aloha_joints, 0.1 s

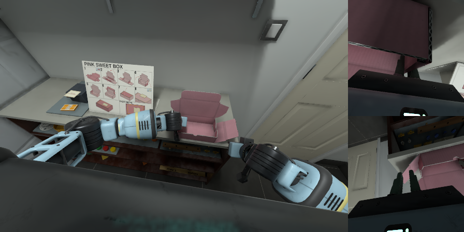R joints 40 47 -52 137 15 -91 65, 409 -208 942, 65 -1 -76, 1 100 0, 18. L joints 71 20 -84 90 19 -72 78, 568 60 872, 67 -1 -74, 1 100 0, 9. Torso joints 496. Base. Head 9 49. Camera 120 12 1418, 65 10 -75, 15 -99 0
[1.234, 0.351, -1.461, 1.570, 0.330, -1.259, 1.356, 0.08, 0.698, 0.823, -0.905, 2.395, 0.263, -1.592, 1.131, 0.16, 0.496, 0.000, 0.000, 0.000, 0.151, 0.850]

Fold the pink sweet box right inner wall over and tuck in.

[1.234, 0.350, -1.461, 1.570, 0.330, -1.260, 1.356, 0.00, 0.682, 0.862, -0.885, 2.384, 0.275, -1.543, 1.128, 0.16, 0.496, 0.000, 0.000, 0.000, 0.151, 0.850]
